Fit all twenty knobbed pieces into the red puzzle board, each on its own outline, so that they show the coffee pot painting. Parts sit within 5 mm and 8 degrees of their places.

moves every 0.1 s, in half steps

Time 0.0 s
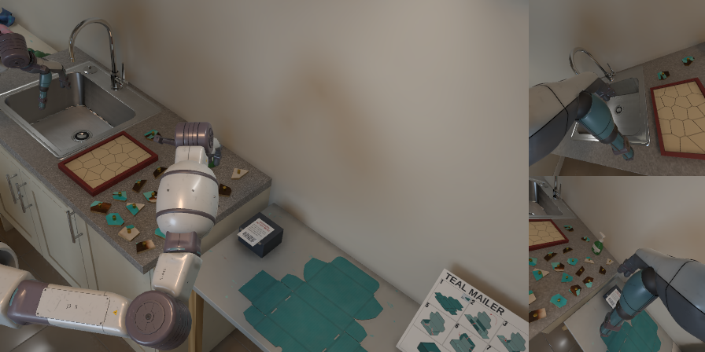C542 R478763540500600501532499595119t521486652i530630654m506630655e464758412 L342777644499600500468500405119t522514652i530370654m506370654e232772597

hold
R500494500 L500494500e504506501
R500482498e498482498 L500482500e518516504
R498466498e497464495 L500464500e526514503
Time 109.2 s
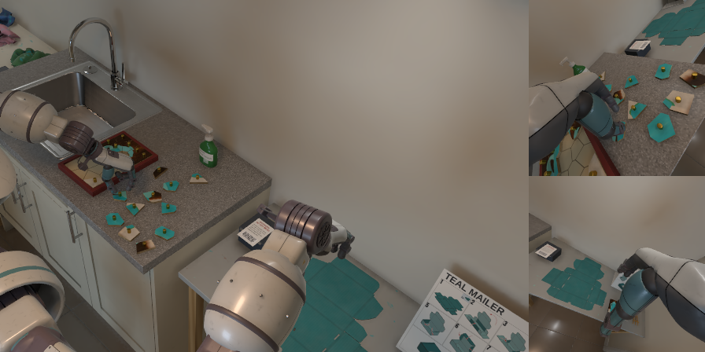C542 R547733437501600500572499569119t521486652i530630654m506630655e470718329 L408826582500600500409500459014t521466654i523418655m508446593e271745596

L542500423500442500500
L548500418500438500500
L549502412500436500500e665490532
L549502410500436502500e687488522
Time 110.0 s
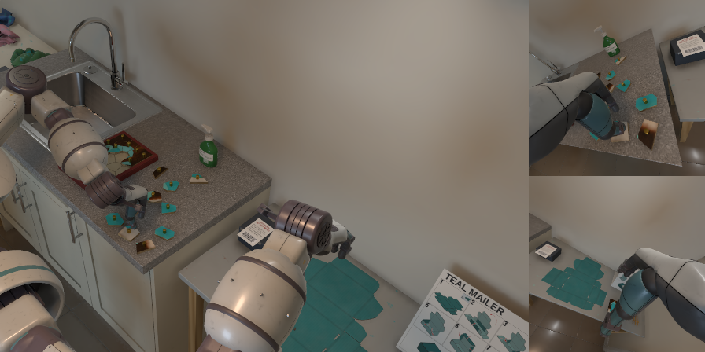C542 R548733437501600500572500569119t521486652i530630654m506630655e470717329 L427826546502600500476500403014t521466654i523418655m508446593e338745602

L538522424499446504500e660502455
L530528443501460504500e628478453
L515530466501476504500e583476464
L505526485500488502500e541486482
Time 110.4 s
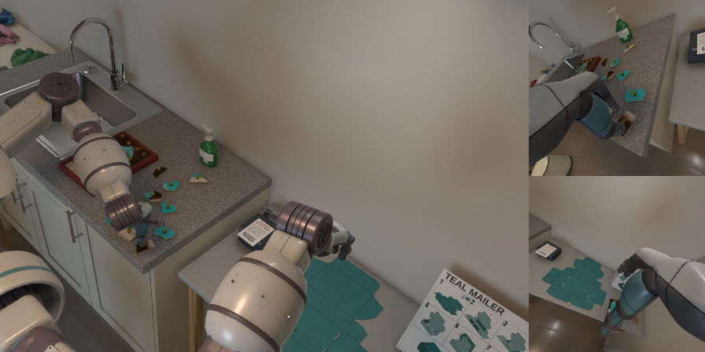C542 R548734436500600500572500569119t521486652i530630654m506630655e470717329 L432831536501600501502501400014t521466654i523418655m508446593e364744593

L500518498e514496493
L500510502
hold
hold
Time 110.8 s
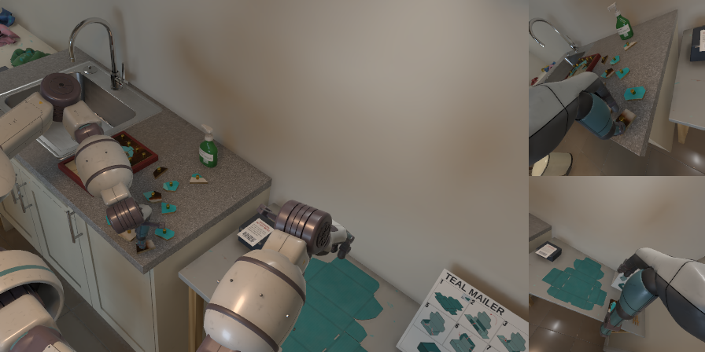C542 R547733437500600500572499569119t521486652i530630654m506630655e470718328 L432833536500600500503500400014t521466654i523418655m508446593e366743592

hold
hold
hold
L500502500t500499500i500501500
L500508500t500495500i500505500
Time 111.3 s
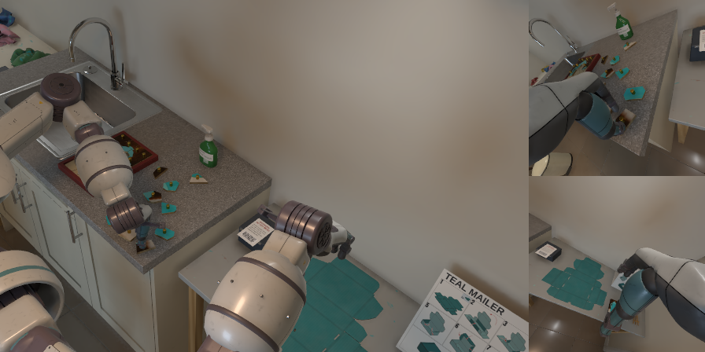C542 R548733437500600500572499569119t521486652i530630654m506630655e470718328 L432833536500600500502500400014t521466654i523418655m508446593e366743592

L500516500t500494500i501506500
L500520500500498500500t500494500i501506500
L500518500t500494500i501506500
L500514500t500495500i501506500
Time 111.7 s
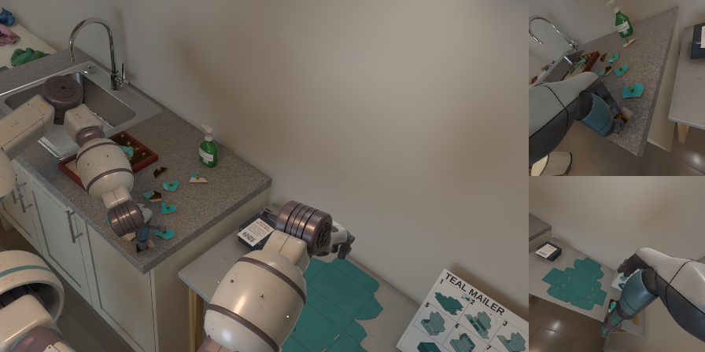C542 R548733437500600500572499569119t521486652i530630654m506630655e470718328 L432837536500600500503500400003t521459654i524425655m508446593e367746592

L500508500t500495500i501506500
L498504500t500499500i500503500
Lt500496498i500504498m500500498
L500504500m500500496
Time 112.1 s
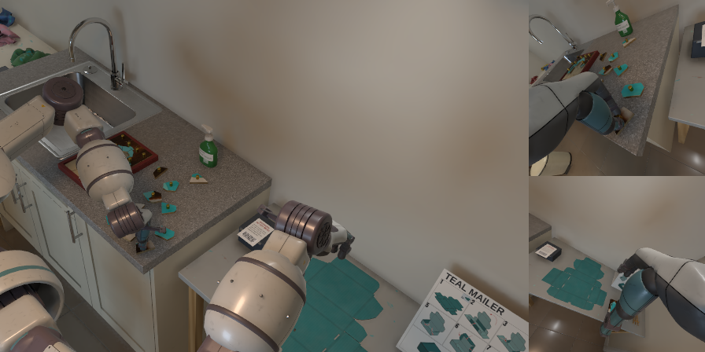C542 R548733437500600500572499569119t521486652i530630654m506630655e470718328 L432838536500600500503500400000t521457654i524428656m508446592e367747592

Lt501493498i501506498
Lt501494499m500500496
L500500500
L500494500
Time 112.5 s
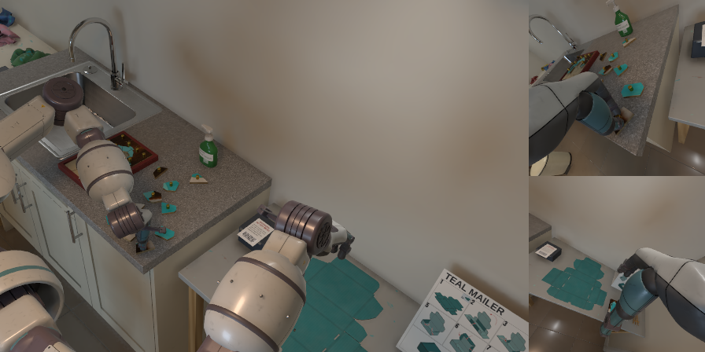C542 R548733437500600500572499569119t521486652i530630654m506630655e470718328 L432838535501600500503500400000t521457653i524429655m508446587e367747592

L500484500m500500498
L499464504500504500500e489470504
L493446513500510500500e472454508
L474442536500528500500e423446527
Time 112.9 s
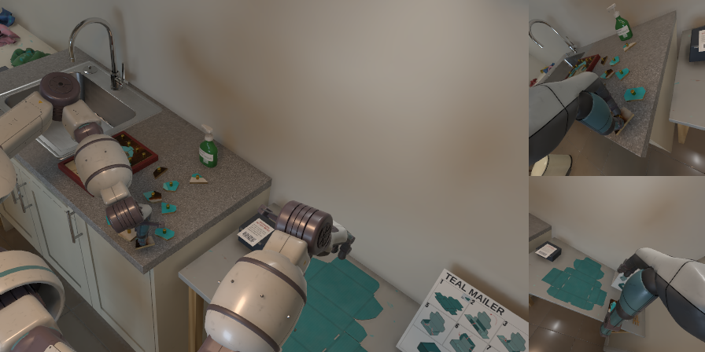C542 R548733437500600500572499569119t521486652i530630654m506630655e470718328 L432831537500600500500500400000t521456653i524429655m508446586e364742593

L457452561500548500500e369442542
L445474579500560500500e336444542
L442488582500562498500e317462534
L443498578498562498500e303490525
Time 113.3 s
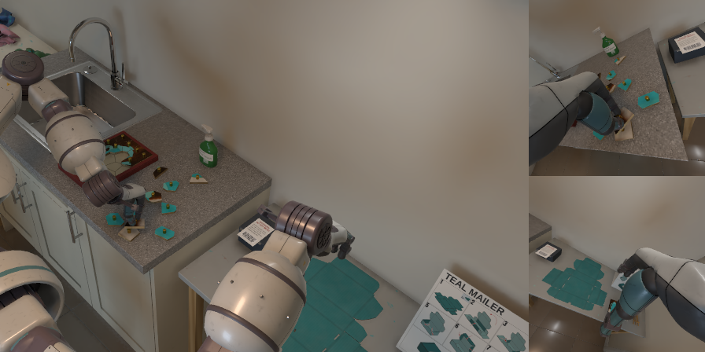C542 R547733437500600501572499569119t521486652i530630654m506630655e470718328 L422825551500600501462501407000t521456653i524429655m508446586e334731601

L446498575498562498500e298506511
L446502575500562500500e305520496
L447500579500562498500e308524481
L447498581498560498500e318526471
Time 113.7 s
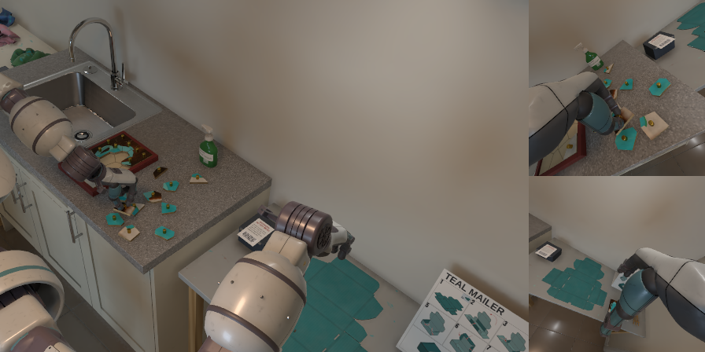C542 R548733437500600501572499569119t521486652i530630654m506630655e470718328 L411825567499600500426500433000t521456653i524429655m508446586e294733601

L448500575498558498500e346526464
Re498496500 L451500570498554498500e375522462
L456500566498550498500
L459502561498546500500
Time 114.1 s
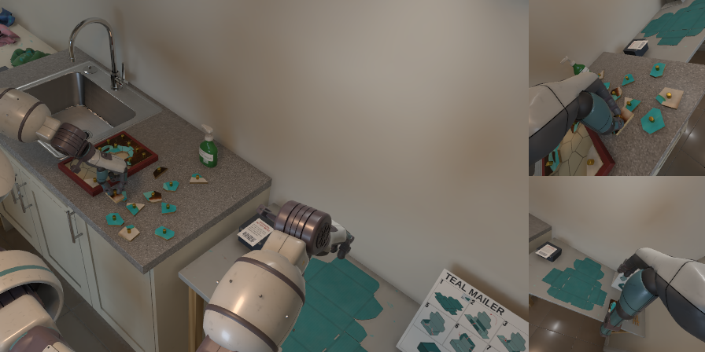C542 R547734437500600500572499569119t521486652i530630654m506630655e470718328 L401825581500600499406500467000t521456653i524429655m508446586e267738594

L466498558500542500500
L464502556500542500500e457526483
L464502556500542500500e464532484
Re500502500 L462500557500542500500e474532488
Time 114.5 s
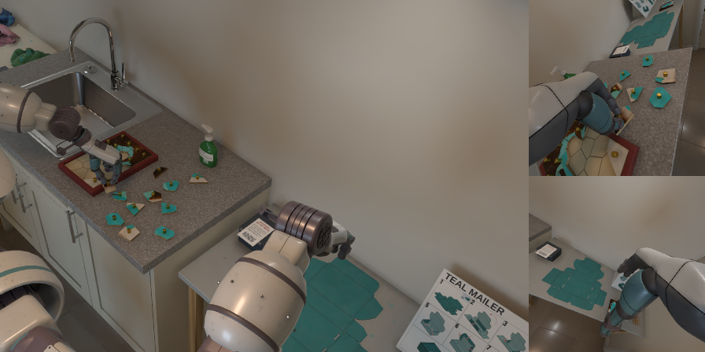C542 R548733437500600501572499569119t521486652i530630654m506630655e470718328 L393825593500600499400500497000t521456653i524429655m508446586e257743589

L462500557500544500500e486528491
L459500559500546500500e495522497
L456502564502552502500e505520503
L451502571502558502500e518514510
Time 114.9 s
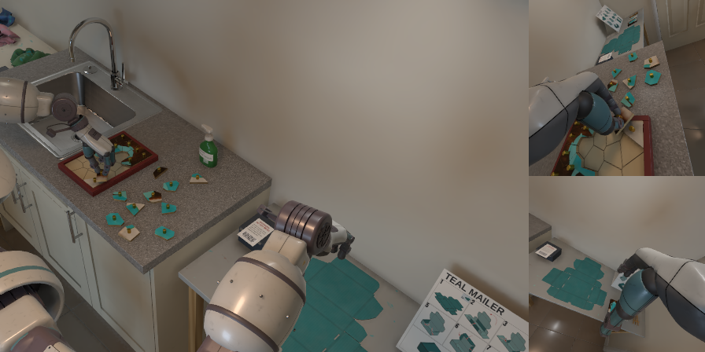C542 R548733437500600500572499569119t521486652i530630654m506630655e470718329 L385825606500600500405500531000t521456653i524429655m508446586e255749588

L445500580500564502500e529506516
L441500588500568502500e544500523
L439504589500572502500e559498531
L441502586500572502500e567494532
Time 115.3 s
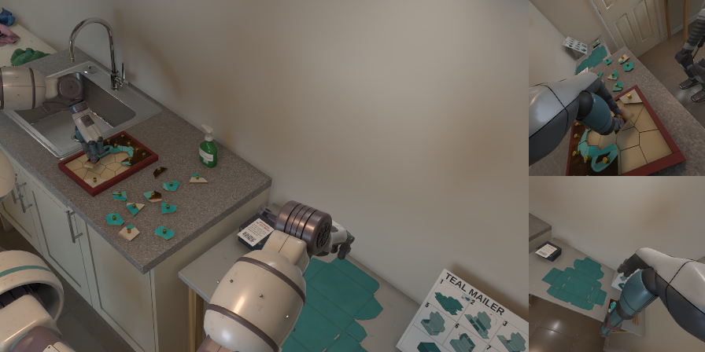C542 R547733437501600500572499569119t521486652i530630654m506630655e470718328 L373825623501600500430501571000t521456653i524429655m508446586e262750592

L452508574501562504500e567494530
L462514557501548504500
L474522536503530505500
L486524518503516505500
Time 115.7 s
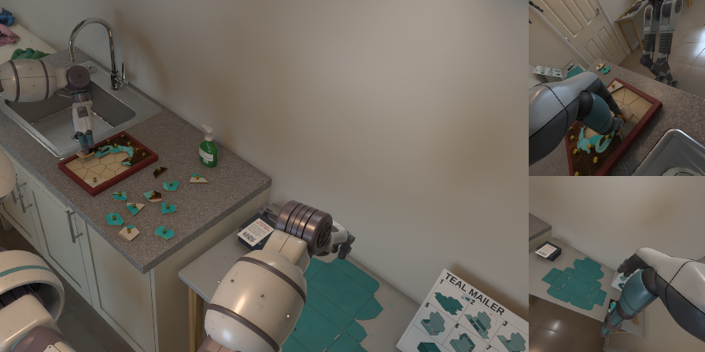C542 R548733437500600500572500569119t521486652i530630654m506630655e470718328 L365827636502600499459501591000t521456653i524429655m508446586e272750596

L495520505
L500510502
hold
L500502500
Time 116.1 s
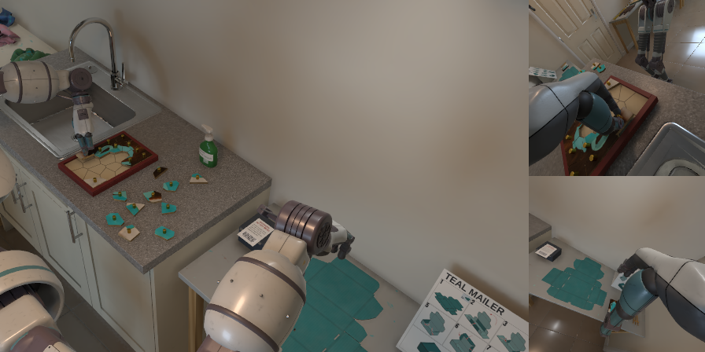C542 R548733437500600500572499569119t521486652i530630654m506630655e470717328 L364830637500600500461500592000t521456653i524429655m508446586e274750597

hold
hold
hold
L500500500500498502500
L500500500498494502500
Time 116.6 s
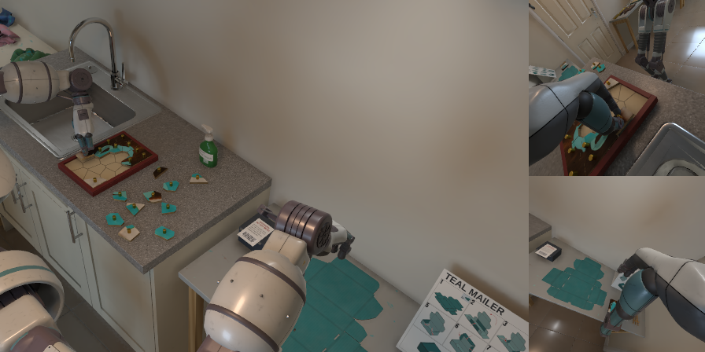C542 R548733437500600500572499569119t521486652i530630654m506630655e470718328 L364830637499600500460500592000t521456653i524429655m508446586e274750597

L500502500498492502500
L500504500
L500506498
L500508498
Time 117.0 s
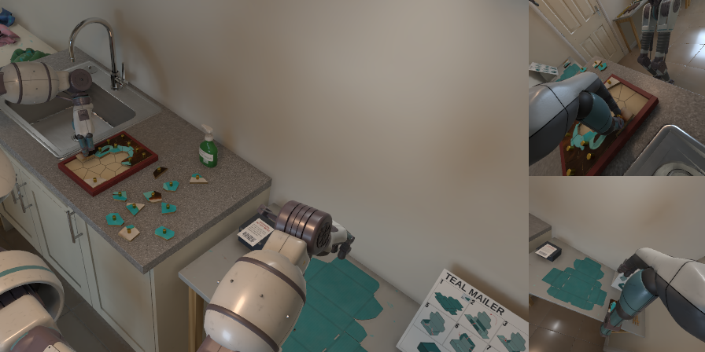C542 R548733437500600500572499569119t521486652i530630654m506630655e470718328 L364831636498600499458500591000t521456653i524429655m508446586e273751597

L500510502
L501508506
L501506506
L500504502
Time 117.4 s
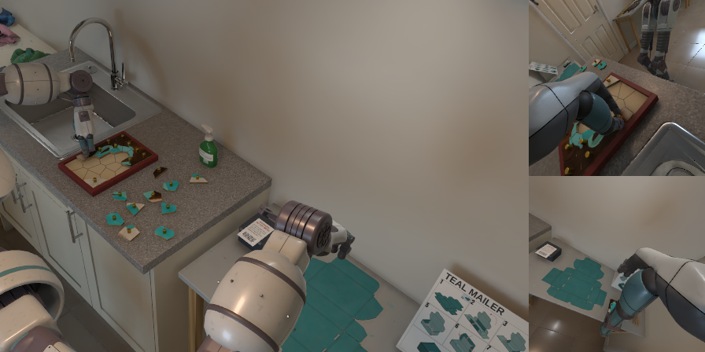C542 R548733437500600500572499569119t521486652i530630654m506630655e470718328 L364832637498600499458500591000t521456653i524429655m508446586e274751597

L500504500
hold
L500502502
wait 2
Lt501496499i500504499
Lt500499500i500501500
Lt500501500i500499500
L500502500
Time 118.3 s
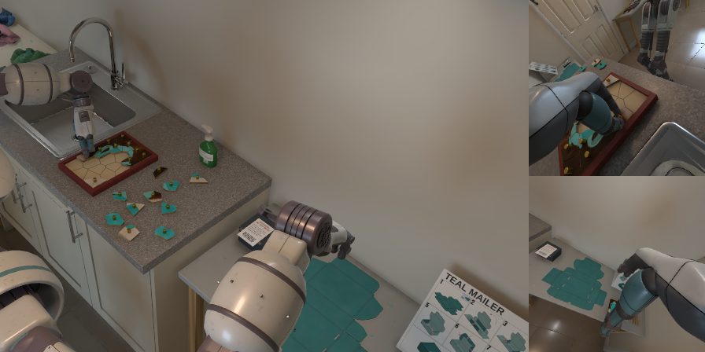C542 R548733437500600500572499569119t521486652i530630654m506630655e470718328 L364833637498600499458500591000t521457654i524427656m508446586e274751597

Lt500501500i500499500
L500500500t500501500i500499500
L500494500t500503500i499496500
L502484498500502500500t500506500i499492500m500500502
L508470489500506500500t501508500i499491500m500501504
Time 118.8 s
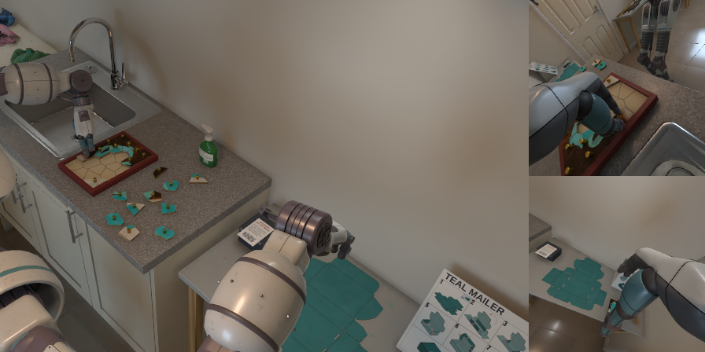C542 R548733437500600500572499569119t521486652i530630654m506630655e470718328 L364831637498600499458500591005t521460654i524424655m508446586e274751597

L515462475500512500500t500506500m500501504e502484500
L534472446500526500500m500500503e515484505
L551486419500538500500m500500503e531488510
L562496407500544500500m500499503e540490512
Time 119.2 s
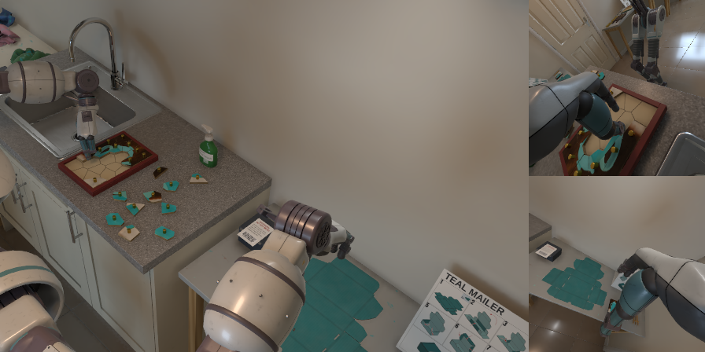C542 R547733437501600500572499569119t521486652i530630654m506630655e470718328 L370826627499600500474500597014t521466654i523417655m508446591e277748598

L562498407500544500500i500501500e546492514
L560500406500544500500e554492515
L558500406498544500500e558492514
L559498404498546500500e567492514
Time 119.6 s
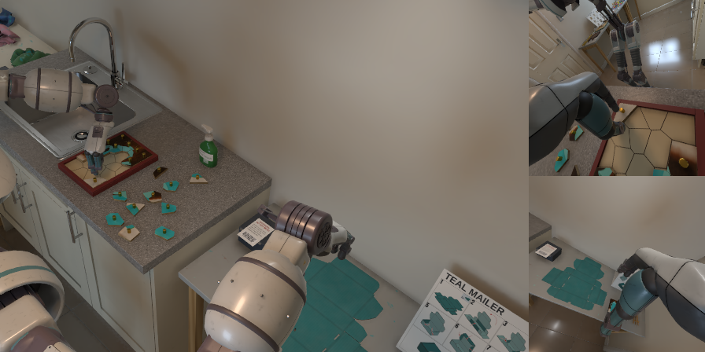C542 R548734437500600500572500569119t521486652i530630654m506630655e470717329 L383826607498600501507499600014t521466654i523418655m508446593e288747601

L561498404498546500500e575492513
L559506404498544500500e577496514
L560502406498544500500e583496511
L560500406500544500500e588498508
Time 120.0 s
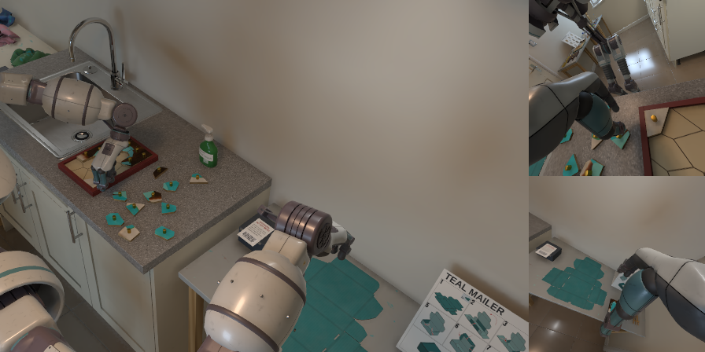C542 R548734437500600500572500569119t521486652i530630654m506630655e470718329 L395826587499600501539500592014t521466654i523418655m508446593e304745604

L562494407500544500500e595490503
L556502405498544500500e598494500
L558500406498544500500e603494495
L560502406500544500500e610500490
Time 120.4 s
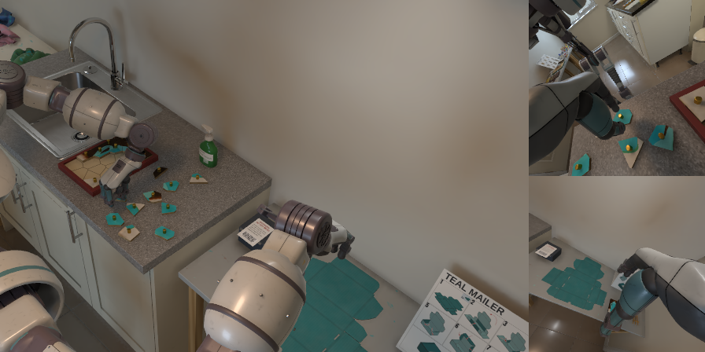C542 R548733437501600500572500569119t521486652i530630654m506630655e470717328 L407825567499600501566500575014t521466654i523418655m508446593e325744603

L558506408500544500500e609500486
L548516424498536500500e595506483
L536526444498526500500e573510484
L519532467498514498500
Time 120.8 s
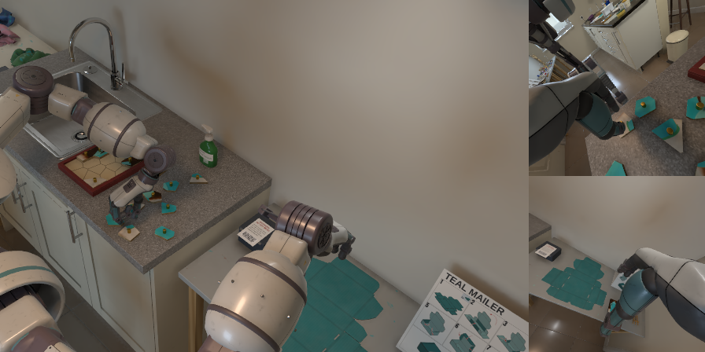C542 R548733436500600500572499569119t521486652i530630654m506630655e470717329 L418829551499600501584500555014t521466654i523418655m508446593e345745600

L507530485500506498500
L500518498
L500510500
hold
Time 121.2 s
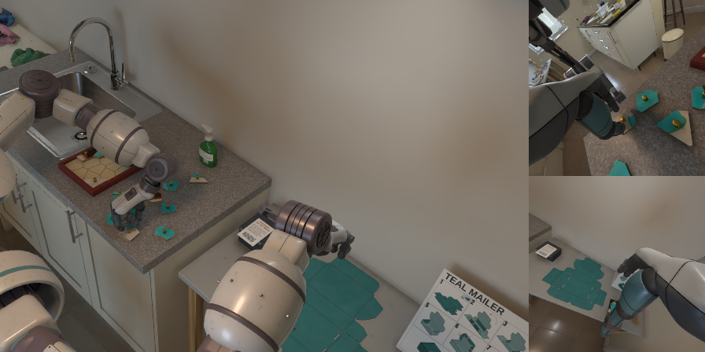C542 R548733437501600500572499569119t521486652i530630654m506630655e470718329 L418833549500600501585499553014t521466654i523418655m508446593e347747599

hold
hold
hold
hold
L500506502500502500500t500495500i500506500
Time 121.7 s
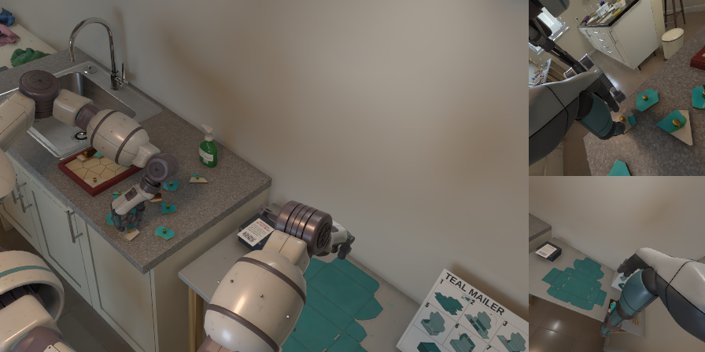C542 R548733437500600500572499569119t521486652i530630654m506630655e470718328 L419833549500600501585499553014t521466654i523418655m508446593e347747599

L500514500t500494500i500507500
L500518500t501494500i501508500
L500518500t500494500i501508500
L500514500t500495500i501507500
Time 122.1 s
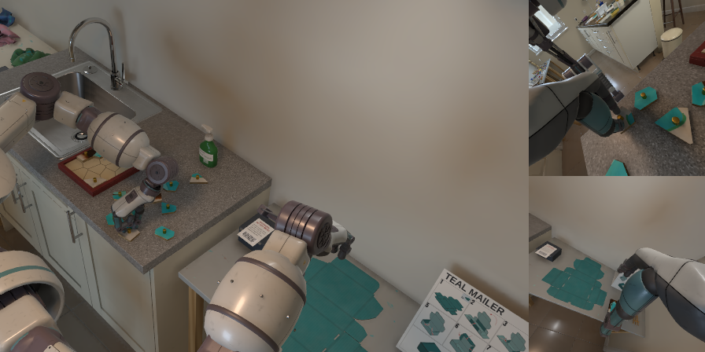C542 R548733437500600500572499569119t521486652i530630654m506630655e470718328 L419836549500600501586499552003t521459654i524427656m508446593e348749599

L500510500t500495500i501508500
L500504500t500498499i500504499
Lt501496498i501506497m500500498
L500502500i501505498m500501496
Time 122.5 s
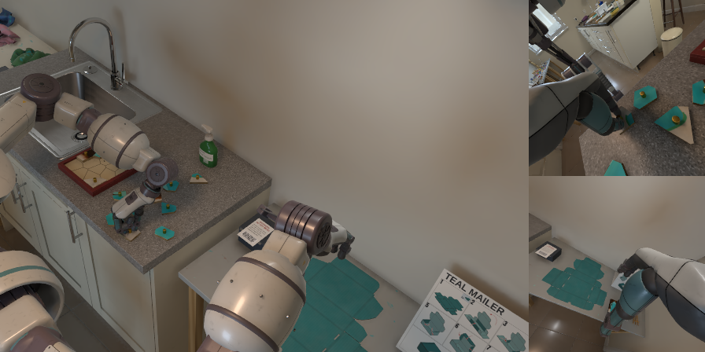C542 R548733437500600500572499569119t521486652i530630654m506630655e470718328 L418838549500600501585499552000t521458654i524430656m508445592e348750599

hold
Lm500500496
hold
L500494500
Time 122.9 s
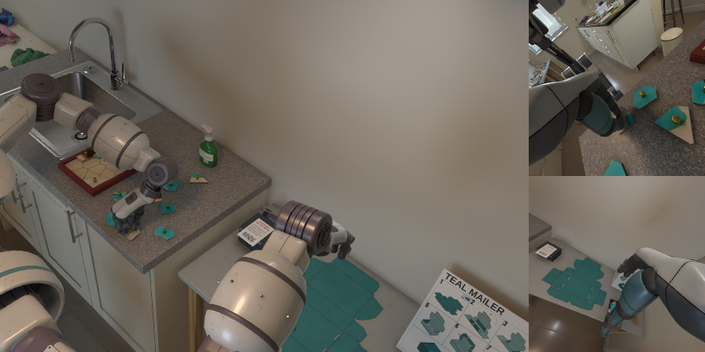C542 R548733437500600500572499569119t521486652i530630654m506630655e470718328 L418838549500600501585499552000t522458653i524430656m508446587e348750599

L500484500m500500498e498486500
L497462504500494500500e489474502
L494446509500486500500e474470505
L481446521500464500500e442478513
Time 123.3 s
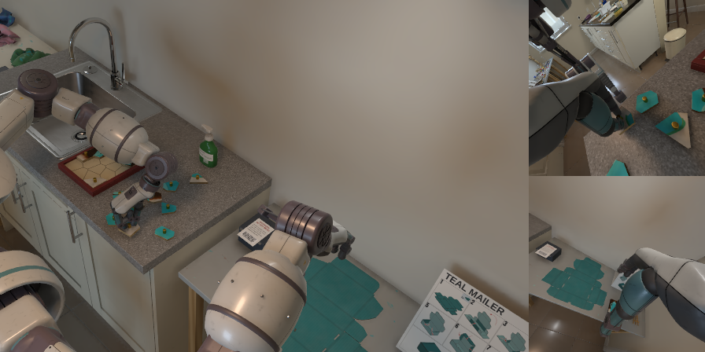C542 R548734437500600500572500569119t521486652i530630654m506630655e470718329 L418831550500600501583499556000t522458653i524430656m509446586e345746600

L472454535500444500500e415484517
L463476541498432502500e398496518
L465490542498430500500e391502514
L465498542498430500500e392504508
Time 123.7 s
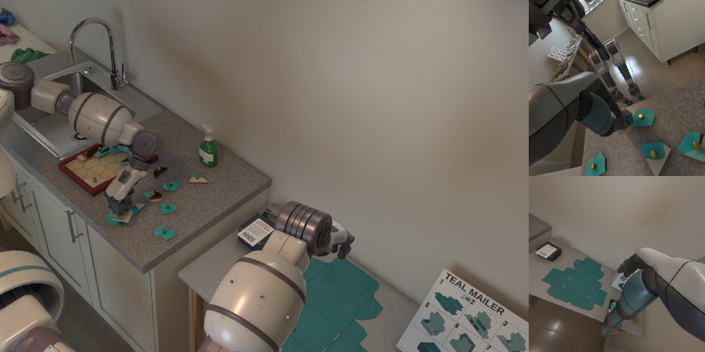C542 R548733437500600501572499569119t521486652i530630654m506630655e470718328 L412824557499600501550499586000t522458653i524430656m509446585e326744603

L465502540498430500500e389504504
L467500540498430500500e388508499
L465500540500430500500e389508493
L465498542500430500500e390504488
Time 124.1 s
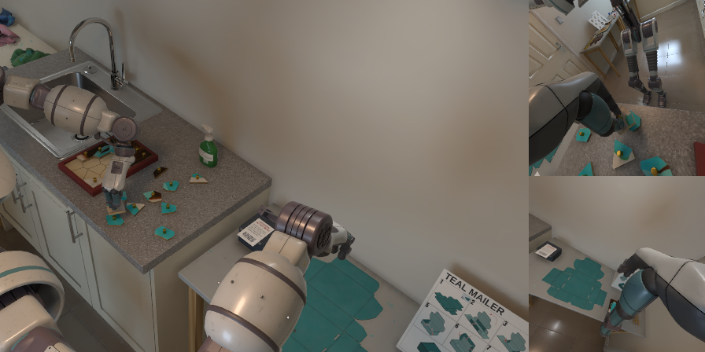C542 R548734437500600501572499569119t521486652i530630654m506630655e470718328 L405825566498600500501500600000t522458653i524430656m509446585e303745604

L467498542500430498500e391502482
L465502540500432498500e392508478
L465500540500432498500e391508473
L465500540498430500500e398508469
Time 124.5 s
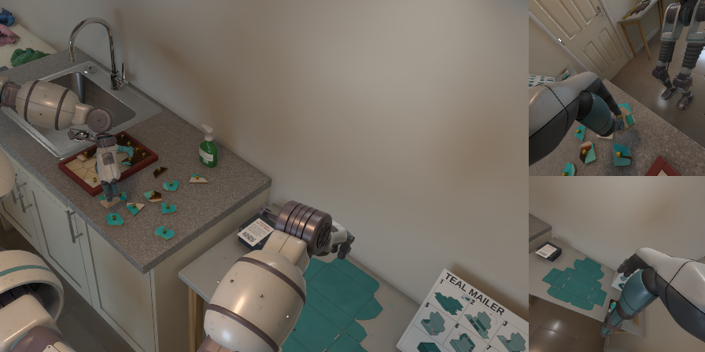C542 R548733437500600501572499569119t521486652i530630654m506630655e470718328 L398825574499600500453499588000t522458653i524430656m509446585e281746599

L465498540500430500500
L467494540502432498500
L462506537500432498500
L465500540500430498500
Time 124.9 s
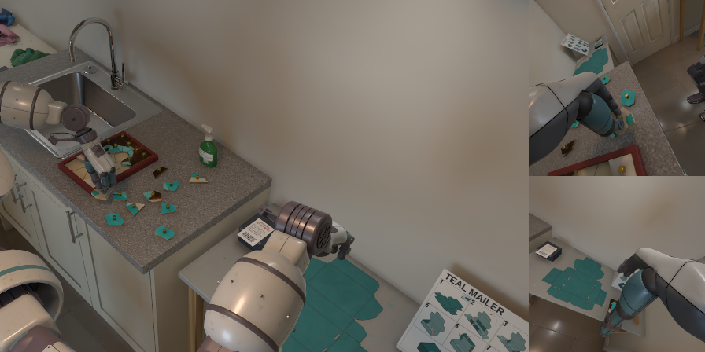C542 R548734437500600500572499569119t521486652i530630654m506630655e470717328 L390825583499600499416499554000t522458653i524430656m509446585e261748592

L465500540500430500500
L465500540500430500500
L468500538502430498500
L468500538502432500500
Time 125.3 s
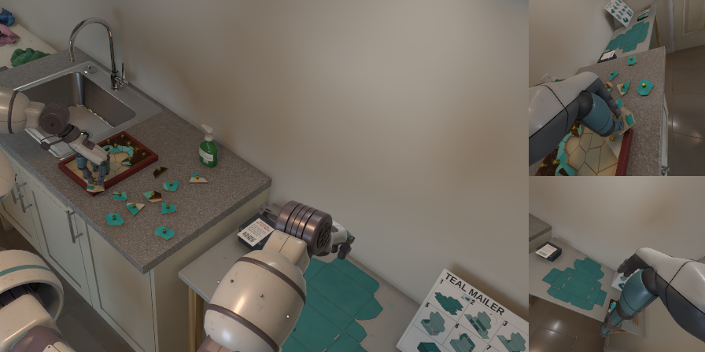C542 R548733437500600501572499569119t521486652i530630654m506630655e470717328 L383825591500600498400500505000t522458653i524430656m509446585e246752583

L465500540502432500500
L465500540502430500500
L465502540502430500500
L467502540502430502500
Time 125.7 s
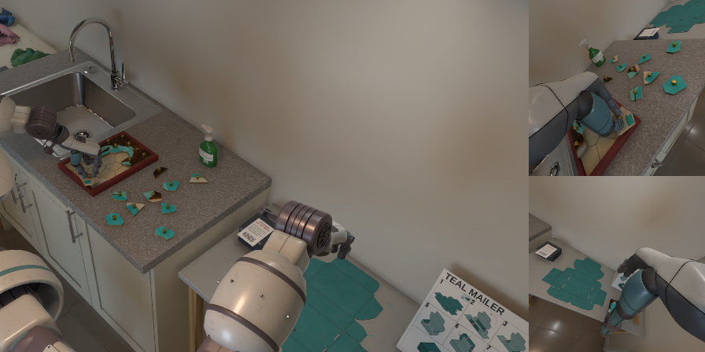C542 R548733437500600500572499569119t521486652i530630654m506630655e470717328 L376825599501600498410500456000t522458653i524430656m509446585e239754577

L467500540502430502500
L467500540502430502500
L465502540502430502500
L467502540502430502500
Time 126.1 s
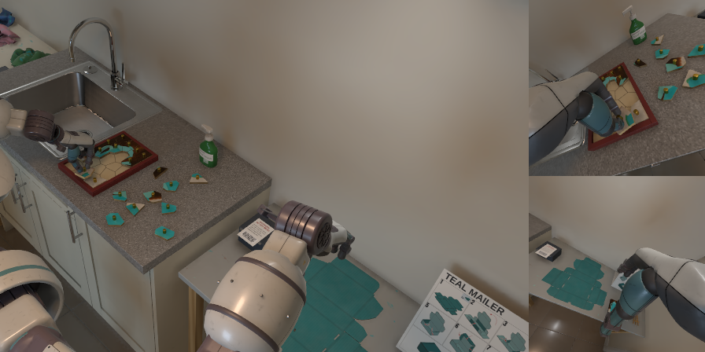C542 R548733437500600500572499569119t521486652i530630654m506630655e470717328 L369824608501600498443499418000t522458653i524430656m509446585e238754577

L467502540502430502500
L467502540501430504500
L467502540501430504500e540488533
L467502540501430504500e546482536
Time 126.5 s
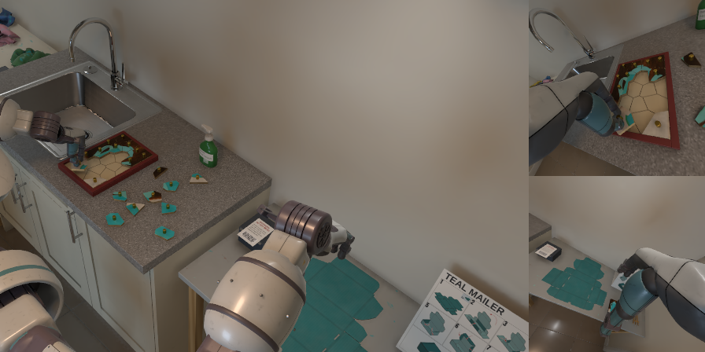C542 R548733437501600500572499569119t521486652i530630654m506630655e470717328 L362825616502600499490499401000t522458653i524430656m509446585e243753581

L467502540501430504500
L470508535501440504500
L478514528501452504500
L484522517499468504500
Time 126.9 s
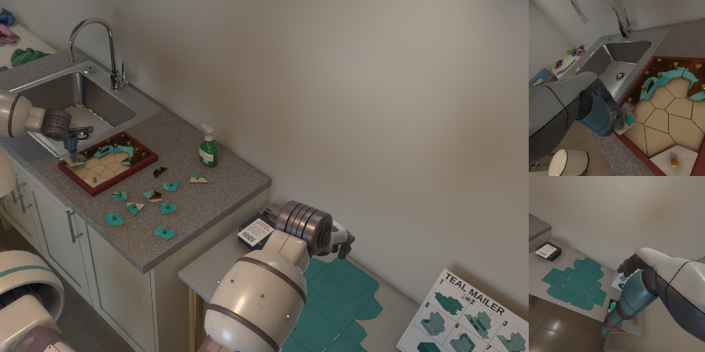C542 R548733437501600500572499569119t521486652i530630654m506630655e470717328 L356826624502600500533500406000t522458653i524430656m509446585e251750586

L492522509499482504500
L495516503
L500508500
L500504500500500502500
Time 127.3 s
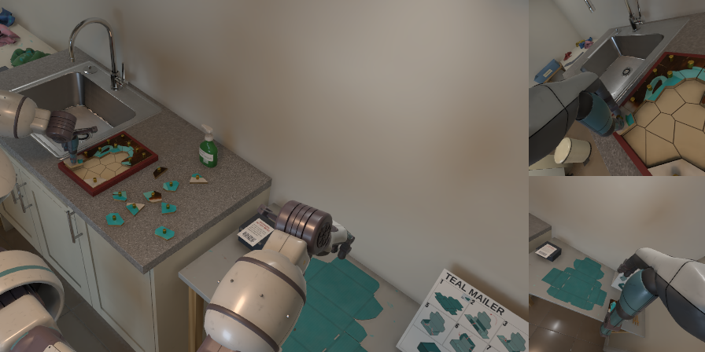C542 R548733437500600500572499569119t521486652i530630654m506630655e470717328 L355830625501600500540500408000t522458653i524430656m509446585e253751588

hold
hold
hold
hold
L500500498502500500500
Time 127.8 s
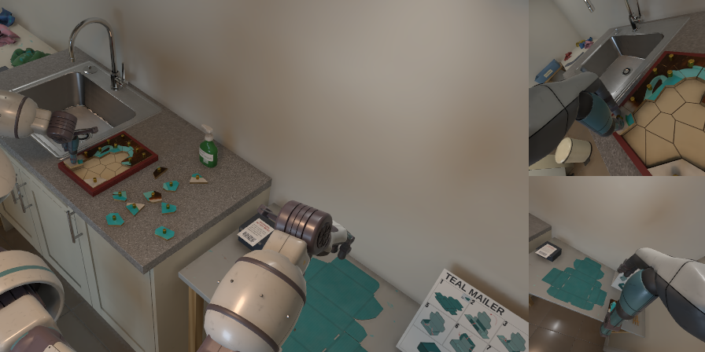C542 R548733437500600500572499569119t521486652i530630654m506630655e470718328 L355830625500600500540500409000t522458653i524430656m509446585e254750588

L500502498505500503500
L500504498507500504500
L500504500
L500506500
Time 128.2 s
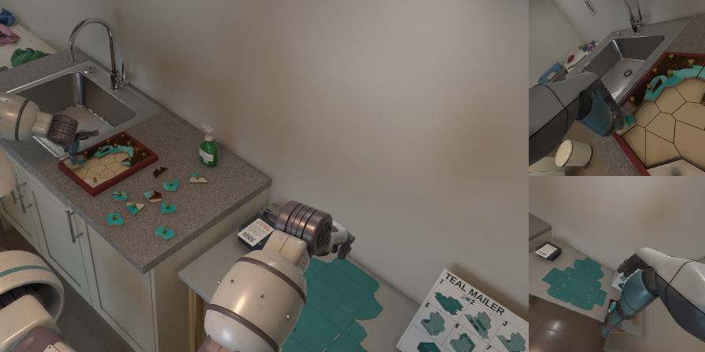C542 R548733437500600500572499569119t521486652i530630654m506630655e470718328 L355830625499600504540504409000t522458653i524430656m509446585e255751588

L500508500
L498510500
L498508502
L498506502
